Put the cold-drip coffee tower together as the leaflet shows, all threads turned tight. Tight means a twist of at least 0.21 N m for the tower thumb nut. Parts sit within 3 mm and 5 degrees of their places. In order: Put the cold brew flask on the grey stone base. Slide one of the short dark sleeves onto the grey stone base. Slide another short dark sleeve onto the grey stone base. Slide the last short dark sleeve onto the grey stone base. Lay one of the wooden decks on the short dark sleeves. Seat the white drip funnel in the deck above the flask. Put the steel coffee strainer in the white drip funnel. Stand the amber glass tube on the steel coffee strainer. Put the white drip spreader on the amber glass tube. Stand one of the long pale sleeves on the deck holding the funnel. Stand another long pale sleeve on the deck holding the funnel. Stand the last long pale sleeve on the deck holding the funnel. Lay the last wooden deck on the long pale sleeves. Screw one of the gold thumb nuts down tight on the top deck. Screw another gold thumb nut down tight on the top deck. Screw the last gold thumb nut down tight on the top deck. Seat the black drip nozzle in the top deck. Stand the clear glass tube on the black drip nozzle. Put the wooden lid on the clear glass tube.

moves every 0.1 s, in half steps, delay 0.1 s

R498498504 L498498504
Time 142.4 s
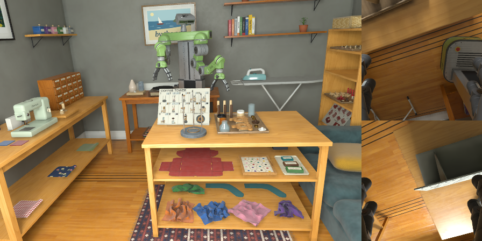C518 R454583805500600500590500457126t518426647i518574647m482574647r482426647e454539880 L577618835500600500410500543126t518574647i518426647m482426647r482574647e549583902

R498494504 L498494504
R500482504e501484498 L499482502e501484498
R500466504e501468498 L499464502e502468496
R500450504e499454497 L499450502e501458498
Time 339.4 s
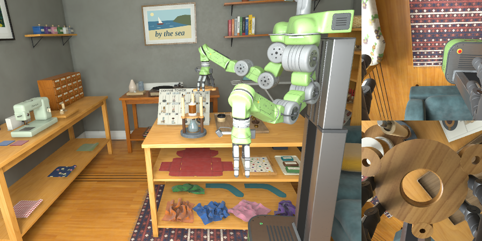C518 R534587712501600500563499578112t519435648i518563647m482557648r482443648e588552665 L544614473499600500515500599126t518574647i518426647m482426647r482574647e597581518

R411478450499492501500e461464490 Le513498509
R418496451
R432514459500498503500i501450498m501460498r501541498
R453528472i501450498m501460498r501541498
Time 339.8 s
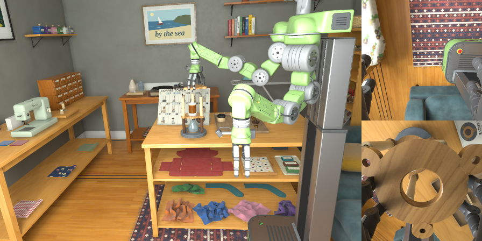C518 R517583702501600500559500581112t519435648i518563647m482557648r482443648e577545663 L544614473499600500515500599126t518574647i518426647m482426647r482574647e597581518

R474528485i501450498m501460498r501541498
R487518494i501450498m501460498r501541497
Ri501450498m501460498r501541497
Ri501450498m501460498r501541497
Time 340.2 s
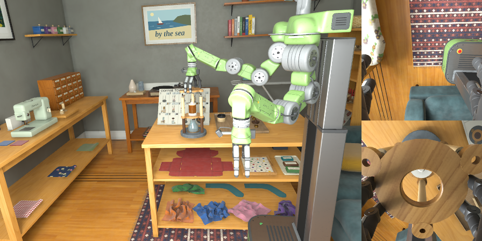C518 R513587699500600500559500581112t519435648i518563647m482557648r482443648e574548662 L545614473499600500515500599126t518574647i518426647m482426647r482574647e597581518

Ri501450498m501460498r501541497
Ri501450498m501460498r501541497
Rt498532502i501450498m501460498r501541497
R494504500i501450498m501460498r501541498
R494504500i501450498m501460498r501541498
Ri501450498m502460498r501541497
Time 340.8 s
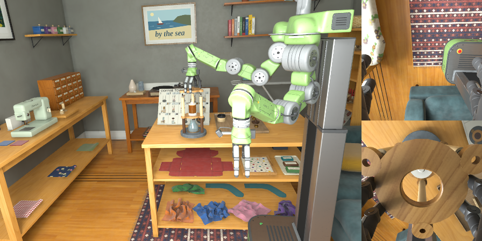C518 R513587699500600500559500581112t518435648i518563647m482557648r482443648e574548662 L544614473499600500515500599126t518574647i518426647m482426647r482574647e597581518

Ri501450498m501460498r501540497
Ri501450498m501460498r501540497
Ri501450498m501460498r501540498
R493508499i501450498m501460498r501540498
R493512499501500499500i501450498m501460498r501540498
R493514499i501450498m501460498r501540497
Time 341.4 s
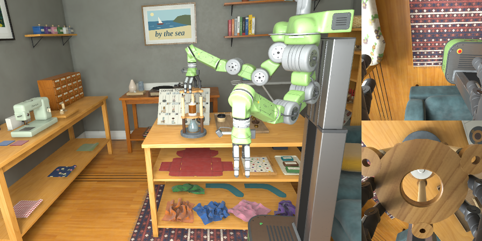C518 R512588699500600500559500581112t518435648i518563647m482557648r482443648e574549662 L545614473499600500515500599126t518574647i518426647m482426647r482574647e597581518

R494514500i501450498m501460498r501540497
R496514499i501449498m501460498r501540498
R496514499i501449498m501460498r501540498
R496514499i501449497m501460498r501540497
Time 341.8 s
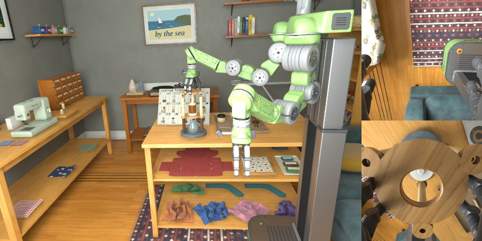C518 R512590699500600500559499581112t518435648i518563647m482557648r482443648e573550662 L544614473499600500515500599126t518574647i518426647m482426647r482574647e597581518

R496516499i501449497m501460498r501540497
R496516499i501449497m501460498r501540497
R496514499i501449497m501460498r501540497
R494514500i501449497m501460498r501540497
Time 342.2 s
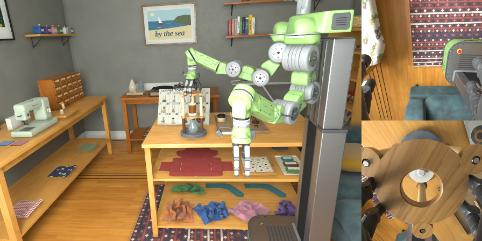C518 R512593699500600501559499581112t518435648i518563648m482557648r482443648e574552662 L545614473499600500515500599126t518574647i518426647m482426647r482574647e597581518

R494514500
R496514499
R496516499
R496514499
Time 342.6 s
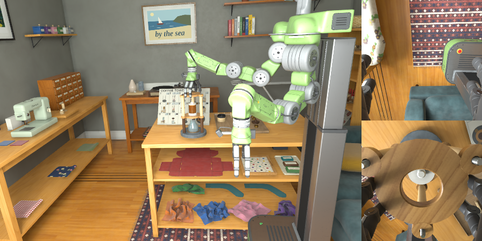C518 R512595699500600501558499581112t518435648i518563648m482557648r482443648e574554662 L545614473499600500515500599126t518574647i518426647m482426647r482574647e597581518

R496510499
hold
hold
R494504500500500500500
hold
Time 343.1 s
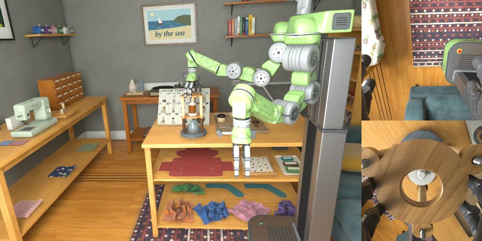C518 R512596699499600500558500581112t518435648i518563648m482557648r482443648e574555662 L545614473499600500515500599126t518574647i518426647m482426647r482574647e597581518

hold
hold
R496502499500500500500
hold
hold
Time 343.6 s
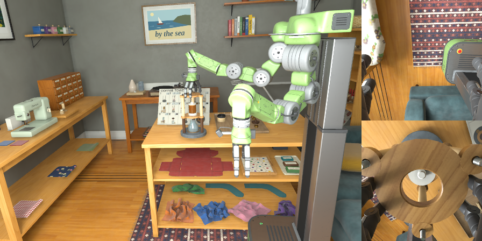C518 R512596699499600500558501581112t518435648i518563648m482557648r482443648e574555662 L545614473499600500515500599126t518574647i518426647m482426647r482574647e597581518

hold
R496506499501500499500t500528502i501456499m501466499r501534498
R496508499501498496500t500512502i500481502m500486501r500514501
Rt500499500i500501500m500501500r500499500e510492501
R494508500500500497500
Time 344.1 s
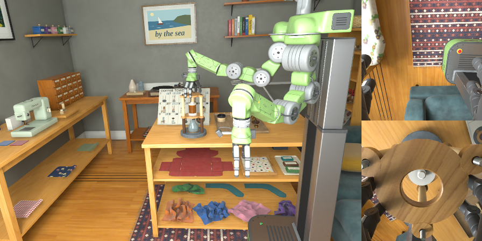C518 R512596699500600500558500581112t519435648i518563647m482557648r482442648e574555662 L545614473499600500515500599126t518574647i518426647m482426647r482574647e597581518

Rt500499500i500501500m500501500r500499500e514494499
R494504500t500499501i500501501m500502501r500498501
R496486499t500496500i500504501m500505501r500495501
R496470499t500494499i500507500m500509500r500491500
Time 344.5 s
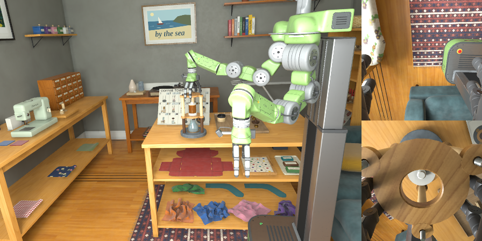C518 R512596699501600500558500581118t518432647i518566647m482560648r482440648e574553662 L544614473499600500515500599126t518574647i518426647m482426647r482574647e597581518

R496472499t500496499m500508499r500492499
Rt500499499i500502499m500506498r500494498
Rt500501500
Rr500498499
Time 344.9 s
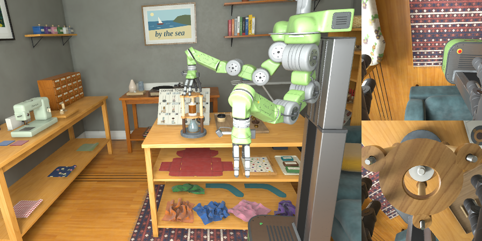C518 R512591699501600500558499581126t518427647i518572647m482569648r482431648e574550662 L545614473499600500515500599126t518574647i518426647m482426647r482574647e597581518

R496500502t500505500i500499499m500499499r500501499
R504484504t500511500i500493500m500493500r500507500
R519470509499500501500t500512500i500488500m500488500r500511500
R548466521499502501500t500509500i500488500m500488500r500512500
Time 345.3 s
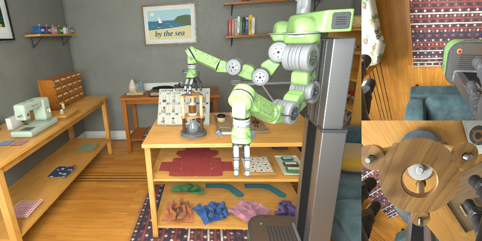C518 R513589700500600500558499581116t518436647i518567647m482566647r482434647e574549662 L544614473499600500515500599126t518574647i518426647m482426647r482574647e597581518

R577476534500504500500t500506500i500489500m500489500r500511500
R593494540500508500500t500504500i500489500m500489500r500511500
R599512542500512497500t500504500i500489500m500488500r500511500e575518503
R597530541500514497500t500506500i500489500m500489500r500511500e572534503
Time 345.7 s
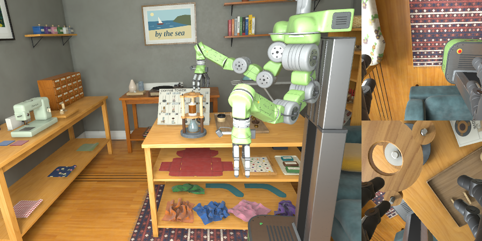C518 R530585706498600500561501579093t518444647i518553647m482552647r482448647e585547662 L545614473499600500515500599126t518574647i518426647m482426647r482574647e597581518

R594542538500514497500t500507500i500489500m500489500r500511500
R593552534500514497500t500508500i500488500m500488500r500512500 L494504498
R591556530500514497500t500509500i500488500m500488500r500512500
R592562526500516497500t500509500i500488500m500488500r500512500
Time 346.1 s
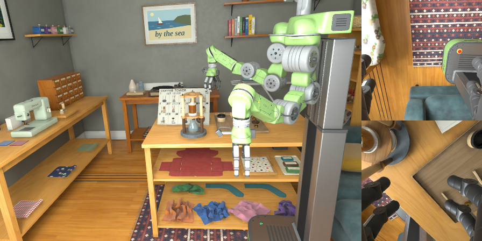C518 R550593714499600501569501573071t518453647i518539647m482538647r482461647e597555662 L544614473499600500515500599126t518574647i518426647m482426647r482574647e597581518

R591564524500518497500t500509500i500488500m500489500r500512500
R589566520500518497500t500510500i500495500m500495500r500505500
R587570513499516499500t500512500i500495500m500496500r500505500
R588572509499516499500i500499500r500501500
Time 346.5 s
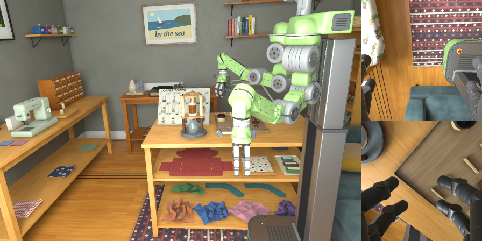C518 R569605719499600500577501564048t518465647i518528647m482528647r482472647e608565659 L545614473499600500515500599126t518574647i518426647m482426647r482574647e597581518

R588570506500518497500t500506498i500486497m500487497r500513497
R588570503501518499500t500502500i500498500m500499500r500501500
R588570498501518499500t500505499i500494499m500494499r500506499
R589570493500516497500t500502501i500505501m500505501r500495501
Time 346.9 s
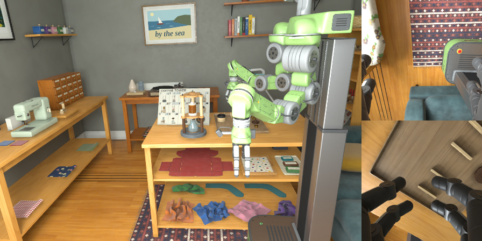C518 R588620720499600500584501554033t518472646i518521646m482521646r482479646e618574653 L545614473499600500515500599126t518574647i518426647m482426647r482574647e597581518

R587568489500516497500
R588568485501516499500
R589566480501516499500
R588566476501514499500
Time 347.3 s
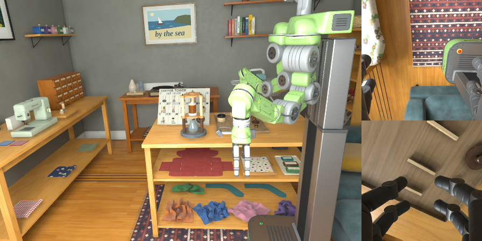C518 R607633718499600500590501544035t518474647i518525647m482525646r482475647e625582645 L545614473499600500515500599126t518574647i518426647m482426647r482574647e597581518

R585568474499514499500
R575568473500512497500
R562566475501510499500
R539560481501508499500
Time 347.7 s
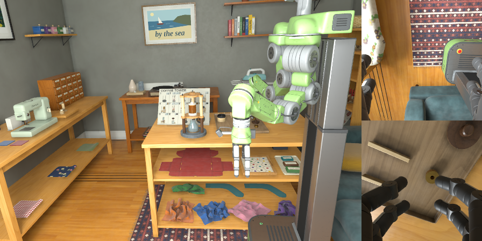C518 R624647713499600500594501535035t518474647i518525647m482525646r482475647e629588637 L545614473499600500515500599126t518574647i518426647m482426647r482574647e597581518

R521552489
R505532494
hold
hold
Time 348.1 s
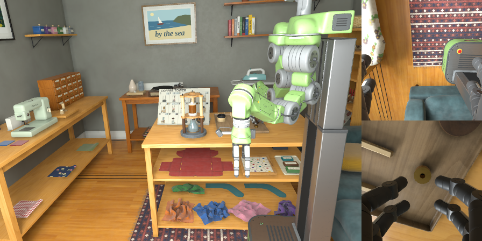C518 R628655711500600500595500532035t518474647i518525647m482525646r482475647e630591634 L544614473499600500515500599126t518574647i518426647m482426647r482574647e597581518

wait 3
R499500499
hold
hold
R499502499
hold
R499504499
R500522497
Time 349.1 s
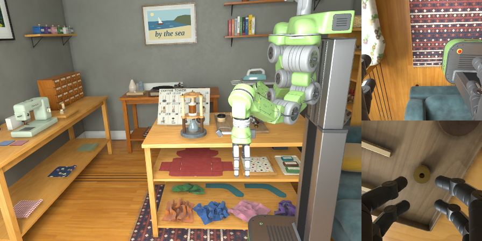C518 R628655711500600500595500533035t518474647i518525647m482525646r482475647e630591633 L544614473499600500515500599126t518574647i518426647m482426647r482574647e597581518

R500540497
R498546496
R497538497
R497524497
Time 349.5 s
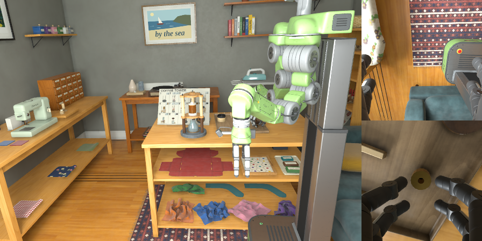C518 R629662711500600500595500533035t518474647i518525647m482525646r482475647e630593633 L544614473499600500515500599126t518574647i518426647m482426647r482574647e597581518

Re500522506
Re500520503
hold
hold
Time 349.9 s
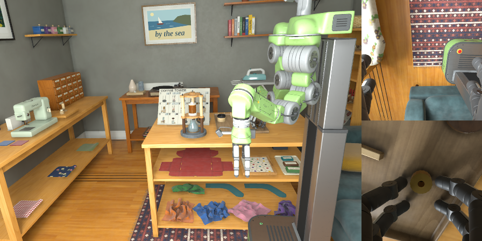C518 R629664711500600500595500533035t518474647i518525647m482525646r482475647e630596633 L545615473499600500515500599126t518574647i518426647m482426647r482574647e597581518

Rt500504500i500497500m500497500r500503500
Rt500509500i500492500m500492500r500508500
Rt500503499i500496499m500496499r500504499
Rt500512496i500483495m500483495r500517495
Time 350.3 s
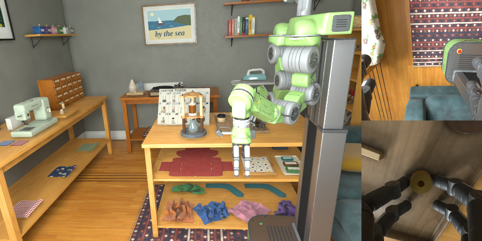C518 R629664711500600500595500533026t518479647i518522647m482521647r482479647e630597633 L545614473499600500515500599126t518574647i518426647m482426647r482574647e597581518

Rt500520491i500471487m500472487r500528487
Rt500527486i500463479m500465480r500535480
R499498499t500526487i500464481m500476486r500524486
R499484499t500528486i500462479m500478487r500523487
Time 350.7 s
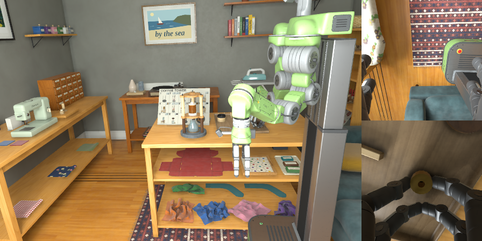C518 R629664711500600500595500533021t518482645i518518645m482505640r482495640e630597633 L544614473499600500515500599126t518574647i518426647m482426647r482574647e597581518

R494464498t500527487
R477440496499500499500
R454422494
R433414500
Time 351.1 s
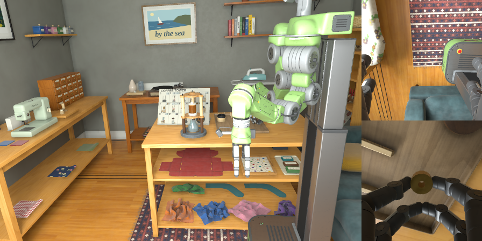C518 R626655710500600500595500533021t518482645i518519645m482505641r482495641e630595633 L545614473499600500515500599126t518574647i518426647m482426647r482574647e597581518

R421418505
R411422512
R409426515
R406428518
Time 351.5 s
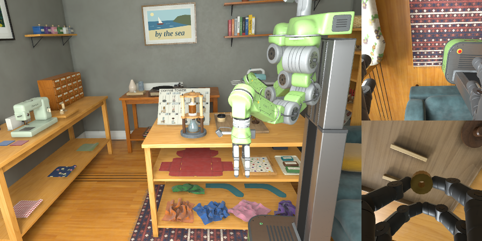C518 R611638712501600500594499533021t518482645i518519645m482505641r482496641e628589637 L544614473499600500515500599126t518574647i518426647m482426647r482574647e597581518

R405428520
R406432518500504500500
R406434516500506500500
R403434513500508503500
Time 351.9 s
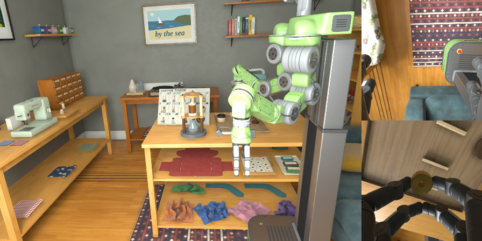C518 R592623716501600500595499531021t518482645i518519645m482505641r482496641e622582647 L544614473499600500515500599126t518574647i518426647m482426647r482574647e597581518

R400434510500508503500
R401436506500508500500
R400436502500508500500
R401438495501508501500
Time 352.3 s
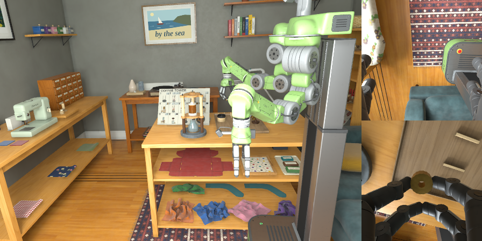C518 R572609718501600500597499526021t518482645i518519645m482505641r482496641e612573657 L544614473499600500515500599126t518574647i518426647m482426647r482574647e597581518

R400440489500508503500
R401442479500508503500
R402444469501508501500
R405448456501508501500
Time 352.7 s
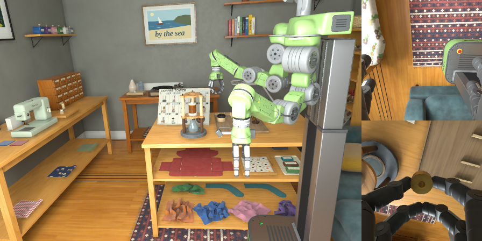C518 R552597715501600500598499520021t518482645i518519645m482505641r482496641e600563662 L544614473499600500515500599126t518574647i518426647m482426647r482574647e597581518

R407452445500506500500
R415458430499504501500
R424464420
R438476416
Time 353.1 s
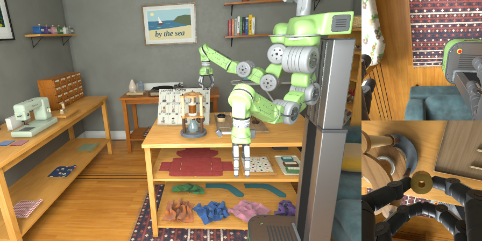C518 R535587703501600499599499516021t518482645i518519645m482505641r482496641e590553661 L544614473499600500515500599126t518574647i518426647m482426647r482574647e597581518

R451488417
R468502431
R480512450
R489510474500500500500
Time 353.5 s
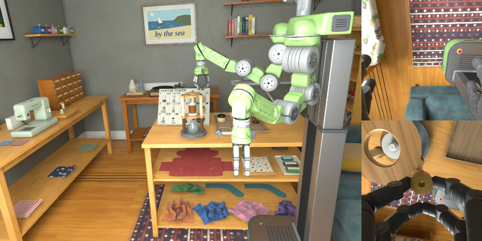C518 R526585688500600500599500516021t518482645i518519645m482505641r482496641e587550654 L544614473499600500515500599126t518574647i518426647m482426647r482574647e597581518

R494506489
hold
hold
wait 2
R494504500
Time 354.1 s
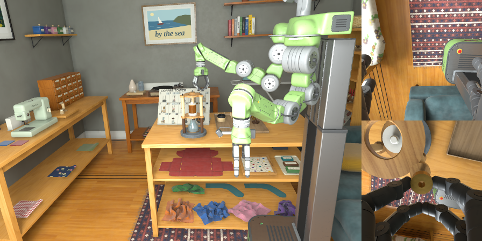C518 R526585685500600500599500516021t518482645i518519645m482505641r482496641e587551652 L544614473499600500515500599126t518574647i518426647m482426647r482574647e597581518

hold
R494504500
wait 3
R496506499
R494510498
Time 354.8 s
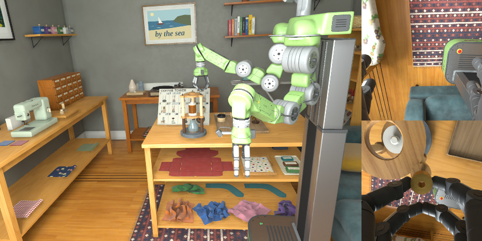C518 R526586685500600500599500516021t518482645i518519645m482505641r482496641e586552652 L544614473499600500515500599126t518574647i518426647m482426647r482574647e597581518

R494514498
R496514499
R496516499500498500500
R497514500500488500500
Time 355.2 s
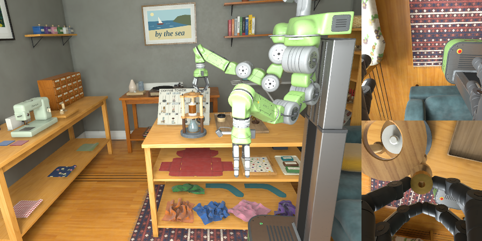C518 R525588685500600500599500516021t518482645i518519645m482505641r482496641e586553652 L544614473499600500515500599126t518574647i518426647m482426647r482574647e597581518

R499514499500478500500
R500510500500472500500
R500512500500470500500
R501512501500468500500
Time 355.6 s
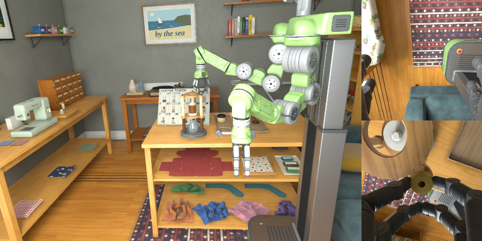C518 R526590686500600499595500531021t518482645i518519645m482505641r482496641e587554652 L544614473499600500515500599126t518574647i518426647m482426647r482574647e597581518

R500514500500470500500
R497508500500480500500
hold
R496508499
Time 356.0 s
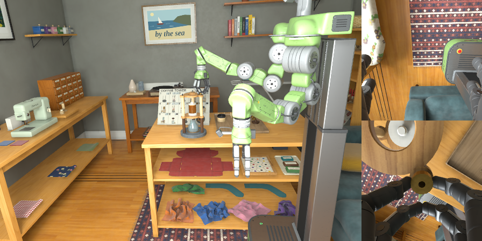C518 R527591686500600500588500547021t519482645i518519646m482505641r482496641e588555652 L545614473499600500515500599126t518574647i518426647m482426647r482574647e597581518

hold
hold
R489508498500548500500
R480508496500594500500t499530485i500457473m500473482r500526482
R476508497499618499500t500530484i500456472m500472481r500527481
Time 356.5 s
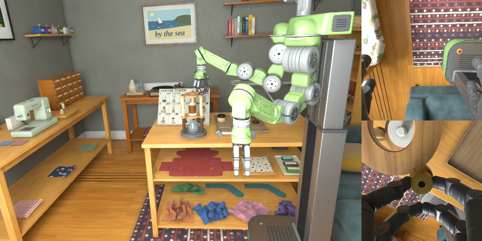C518 R526591686500600500593500537021t519482645i518519645m482505641r482496641e588555652 L545614473499600500515500599126t518574647i518426647m482426647r482574647e597581518

R475508502499622499500
R476508506499622499500m500472482
R479508508500624500500
R481508512500624500500
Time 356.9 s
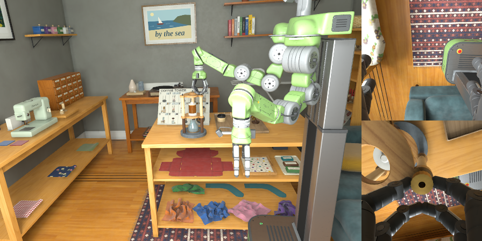C518 R523591686500600500590500456020t518483645i518519645m482505641r482495641e584557653 L545614473499600500515500599126t518574647i518426647m482426647r482574647e597581518

R484508515500622500500
R490508518500622500500
R493508517500622500500
R497508519500624500500t500530485i500457473m500473482r500527482
